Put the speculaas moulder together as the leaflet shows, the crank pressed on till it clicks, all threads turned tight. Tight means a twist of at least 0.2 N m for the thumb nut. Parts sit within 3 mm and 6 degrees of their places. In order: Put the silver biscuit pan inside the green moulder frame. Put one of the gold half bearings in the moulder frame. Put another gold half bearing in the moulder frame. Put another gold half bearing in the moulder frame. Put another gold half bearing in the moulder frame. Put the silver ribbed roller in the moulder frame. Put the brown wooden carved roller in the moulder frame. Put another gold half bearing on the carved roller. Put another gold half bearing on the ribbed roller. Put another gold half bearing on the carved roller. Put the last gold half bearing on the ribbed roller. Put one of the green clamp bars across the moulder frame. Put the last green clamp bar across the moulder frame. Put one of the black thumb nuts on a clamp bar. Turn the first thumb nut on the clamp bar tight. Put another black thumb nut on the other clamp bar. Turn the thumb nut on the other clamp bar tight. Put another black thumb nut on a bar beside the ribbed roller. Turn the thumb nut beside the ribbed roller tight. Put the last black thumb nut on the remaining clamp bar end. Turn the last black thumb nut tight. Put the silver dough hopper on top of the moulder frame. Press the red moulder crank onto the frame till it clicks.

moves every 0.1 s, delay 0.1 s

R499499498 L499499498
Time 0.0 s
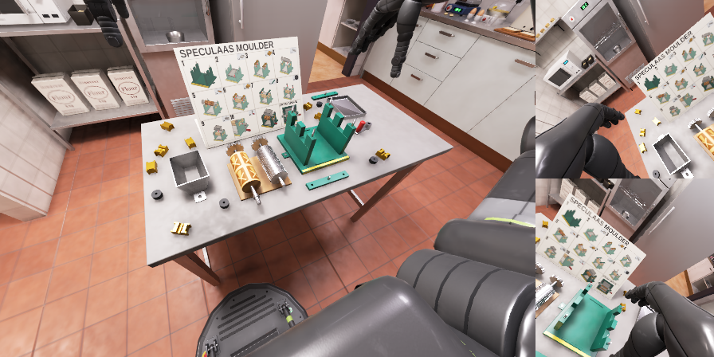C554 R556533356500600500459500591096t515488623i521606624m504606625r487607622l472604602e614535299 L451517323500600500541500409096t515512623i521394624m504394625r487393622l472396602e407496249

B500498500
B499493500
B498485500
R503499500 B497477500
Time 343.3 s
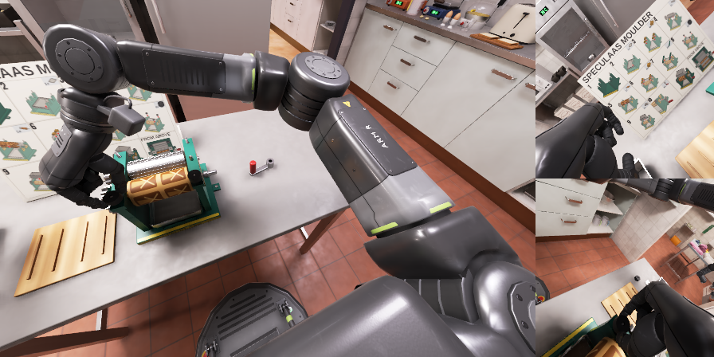C554 R431576292501600500432500427009t509531622i516564627m506545563r490543556l478542551e520537324 L359562288500600500523500403018t517476606i517431607m506456574r490460566l479460559e371535189

R500498500501506501500
R500498500501506500500
R500498500500506500500t516540479
R500498500500506500500
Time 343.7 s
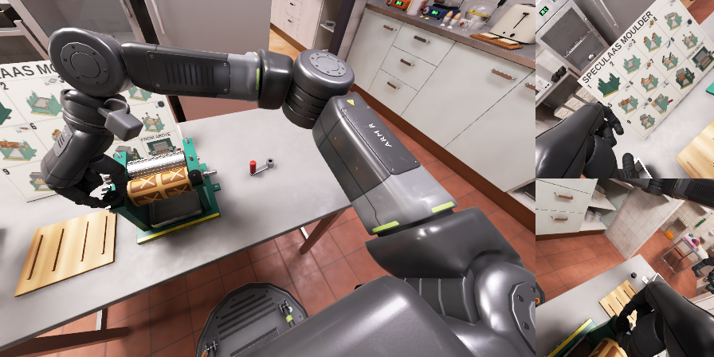C554 R430576292501600500427500432009t509531622i516564627m506545563r490543556l478542551e521536324 L359562288500600500523500403018t517476606i517431607m506456574r490460566l479460559e371535189

R501498500501506501500
R501498500501507500500t518540478i514442461
R501499499500500500500
hold
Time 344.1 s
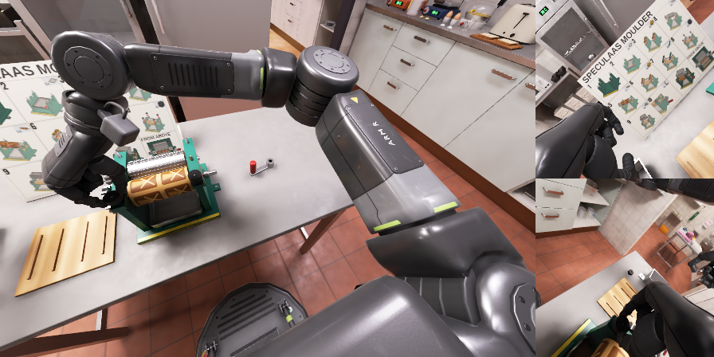C554 R431576292501600500422500437009t509531622i516564627m506545563r490543556l478542551e523535325 L359562288500600500523500403018t517476606i517431607m506456574r490460566l479460559e371535189

hold
Ri515443462
hold
R504499495t513538480i514445465
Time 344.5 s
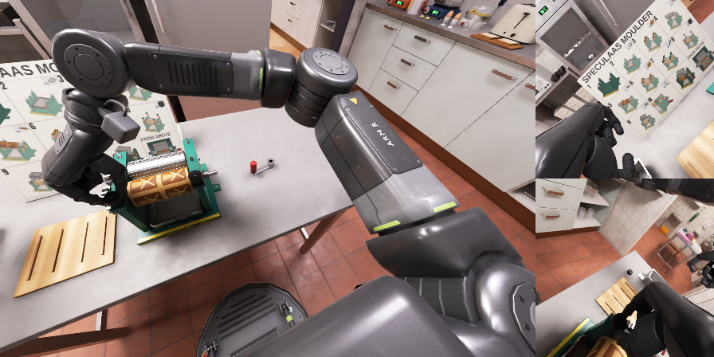C554 R430575292500600500423500436008t514532623i515564627m506545563r490543556l478542551e523536324 L359562287500600500523500403018t517476606i517431607m506456574r490460566l479460559e371535189

R504496495t507519493i506470489
R504493495t500499500i500501500
R504489495
R504485496t502500500i500502500
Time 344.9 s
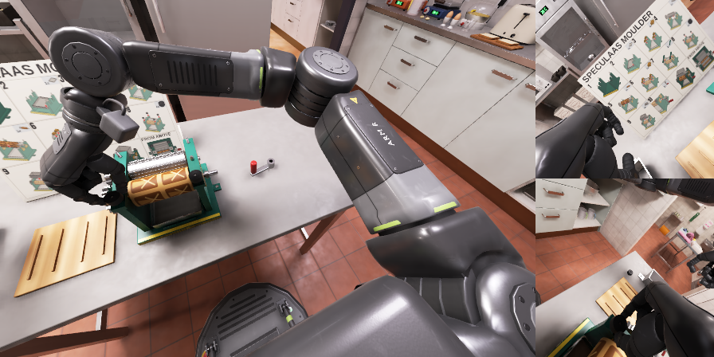C554 R431575292501600499423500436012t512528623i515564627m506545563r490543556l478542551e523535324 L359562287500600500523500403018t517476606i517431607m506456574r490460566l479460559e372535189

R503485498t502501499i500502499
R501488500t501497500i500503499m500500501r500499501l500500501
R501492500t501492501i500508499m500498504r500498503l501498503
R503496498t501491501i500508499m500497505r500499503l501497504
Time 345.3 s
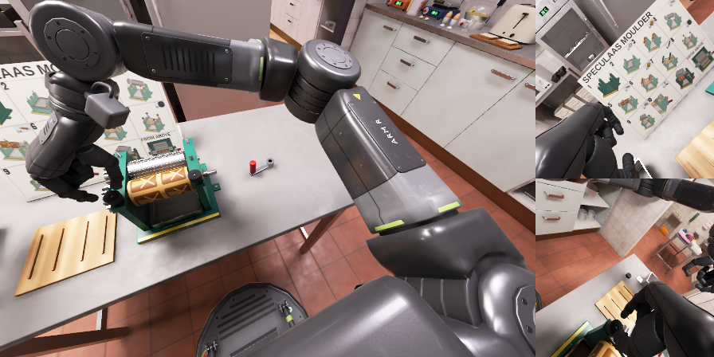C554 R431569292501600499423500436014t514528623i515567626m507545564r490542557l478542552e522533324 L359562288500600500523500403018t517476606i517431607m506456574r490460566l479460559e371535189

R504498497501500500500t501494501i500504499m500500505r500499506l500499504
Rt500498501m500500506r500499505l500500503
Rm500501506r500500503l500500503
Rr500500502
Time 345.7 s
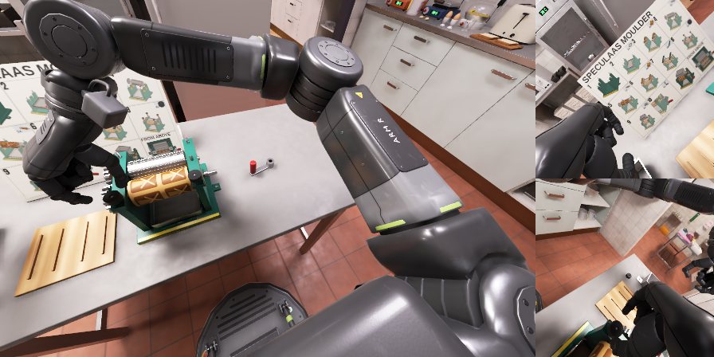C554 R431569291501600500423501436023t515520624i515573625m507543571r490541563l478540557e523532324 L359562288500600500523500403018t517476606i517431607m506456574r490460566l479460559e371535189

Rr500500502
R501500499i500499500l501500501
R501503499l501500501
R502507499r500499501
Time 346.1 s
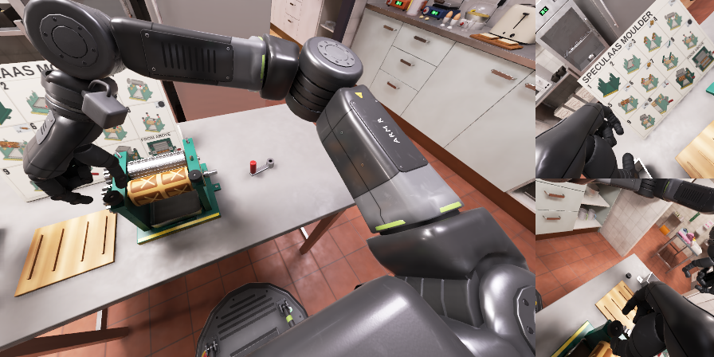C554 R431569291501600500423501436023t515521624i515573625m507544574r490541565l478539558e523532324 L359562288500600500523500403018t517476606i517431607m506456574r490460566l479460559e371535189

R502510499l500500501
R501510499e501504501
R501509500e499502500
R501507500
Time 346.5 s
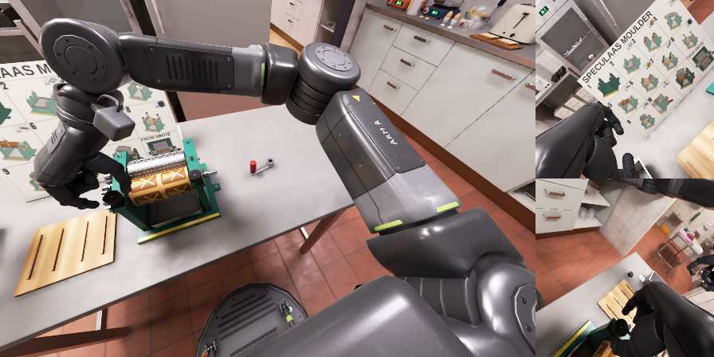C554 R431573291501600500423501436023t515521624i515572625m507544574r490540566l478539559e523534324 L359562288500600500523500403018t517476606i517431607m506456574r490460566l479460559e371535189

R502505499
hold
R501499500
hold
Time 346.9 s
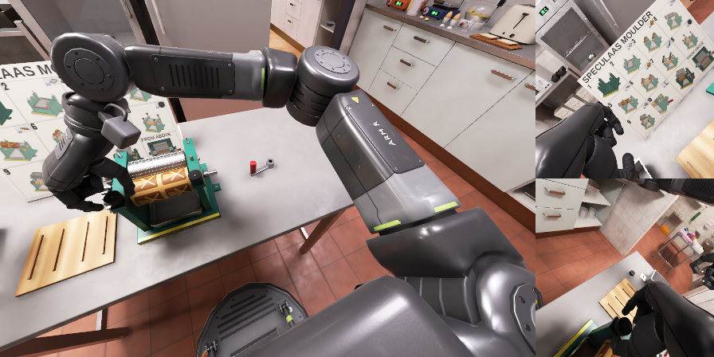C554 R431576291501600500423501436023t515521624i515572625m507544574r490540566l478539560e523535325 L359562288500600500523500403018t517476606i517431607m506456574r490460566l479460559e371535189

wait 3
R501499499
hold
hold
Rt500501500
R501499501t500506500i500495500
R501499502
R501499502499500501500t500505500i500495500
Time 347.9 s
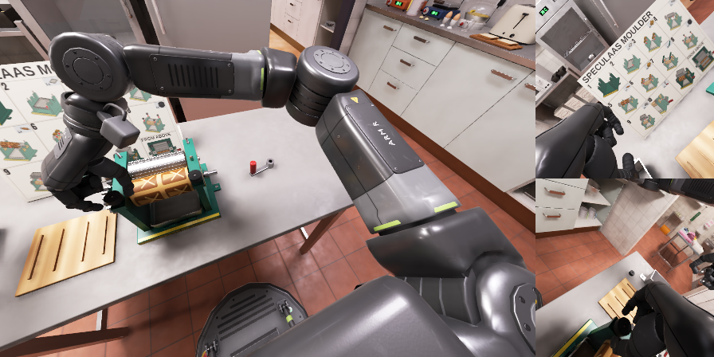C554 R431576291501600500423501436020t515522625i515571625m507544574r490540566l478539560e523535325 L359562288500600500523500403018t517476606i517431607m506456574r490460566l479460559e371535189

Rt500505500i500495500
Rt500504500i500495500
R501499499t500501500i500499500
Rt502518494i503481494m500500499r500501498l501500499
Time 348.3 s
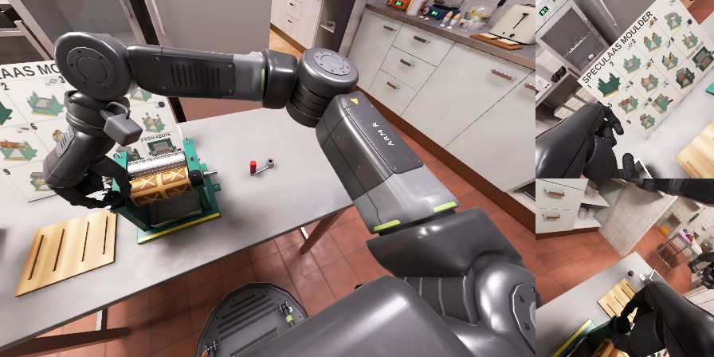C554 R431576292500600499423500436013t515528625i515566626m507544574r490540566l478539559e523536325 L359562288500600500523500403018t517476606i517431607m506456574r490460566l479460559e371535189

Rt504536484i507465483m500500497r500500497l501500497
Rt506547473i509455472r500500497
Ri509457473m500500497r500500497l501500497
Rt506546473i510456473m500500497r500500497
Rt506545474m500500497r500500497l500500498
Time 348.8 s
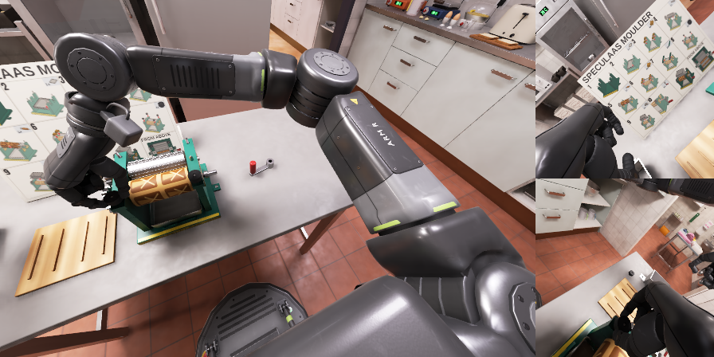C554 R431576292500600499424500436008t516531624i516565625m507544570r490540562l479540556e523536325 L359562288500600500523500403018t517476606i517431607m506456574r490460566l479460559e371535189

Rm500500497r500500497l500500498
hold
Ri510454472m500500497r500501497l500501498
R500498499500504500500
R500498499500510500500m500500497l500501498
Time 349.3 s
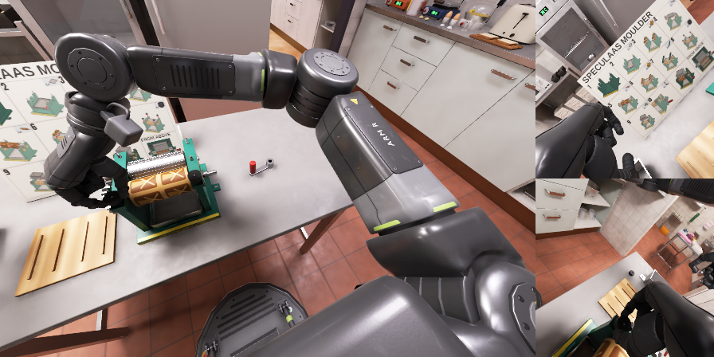C554 R431576292500600499424500435008t516532624i515565625m507544566r490540559l479540553e523536325 L358562288500600500523500403018t517476606i517431607m506456574r490460566l479460559e371535189

R500498499501514500500
R499498500501516501500m500501498r500501499l500501499
R499498500500516501500e507485499
R499498501500516501500
